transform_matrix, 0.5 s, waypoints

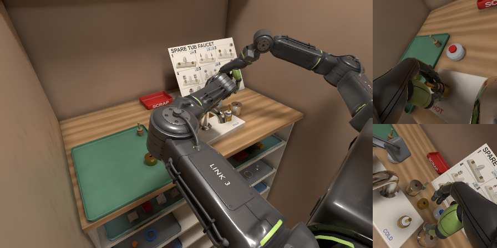R 547 -288 153, -1 0 -100, 95 31 -1, 52, tips 15 14 124, 24 80 125, 6 81 125, -10 41 66, -22 39 59. L 537 -42 64, 3 5 -100, -75 -66 -5, 17, tips 15 -31 124, 24 -62 125, 6 -64 125, -11 -43 56, -22 -42 51. Base. Camera 111 354 505, 60 -56 -57, -69 -72 -1
right matrix: -0.305 0.952 -0.011 0.547 0.952 0.305 0.000 -0.288 0.004 -0.011 -1.000 0.153; gripper: 0.052; thumb: 0.015 0.014 0.124; index: 0.024 0.080 0.125; middle: 0.006 0.081 0.125; ring: -0.010 0.041 0.066; little: -0.022 0.039 0.059
left matrix: 0.659 -0.752 0.029 0.537 -0.752 -0.657 0.049 -0.042 -0.018 -0.054 -0.998 0.064; gripper: 0.017; thumb: 0.015 -0.031 0.124; index: 0.024 -0.062 0.125; middle: 0.006 -0.064 0.125; ring: -0.011 -0.043 0.056; little: -0.022 -0.042 0.051
base: 0.000 0.000 0.000

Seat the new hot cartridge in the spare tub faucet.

right matrix: -0.350 0.937 -0.005 0.563 0.937 0.350 -0.001 -0.286 0.001 -0.005 -1.000 0.136; gripper: 0.056; thumb: 0.015 0.012 0.124; index: 0.024 0.082 0.125; middle: 0.006 0.083 0.125; little: -0.021 0.039 0.059
left matrix: 0.664 -0.748 0.026 0.537 -0.748 -0.662 0.047 -0.033 -0.018 -0.050 -0.999 0.111; gripper: 0.057; thumb: 0.015 -0.011 0.124; index: 0.024 -0.083 0.125; middle: 0.006 -0.083 0.125; ring: -0.010 -0.041 0.062; little: -0.021 -0.040 0.056
